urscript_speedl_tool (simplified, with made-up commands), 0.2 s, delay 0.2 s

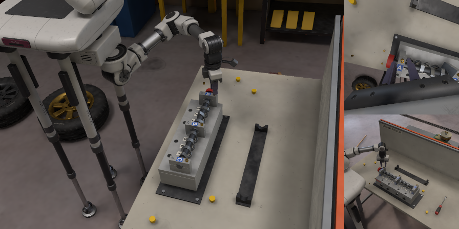R 76 970 1187, 0 100 0, 16 0 -99, 28. Base. Camera 1997, -7 68 73, 99 11 0

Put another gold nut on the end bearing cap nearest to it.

speedl(in_tool([0.027, -0.063, 0.001, 0.03, 0.08, -1.45]), a=5)
rq_move(190)
set_base([0.000, 0.000, 0.00])
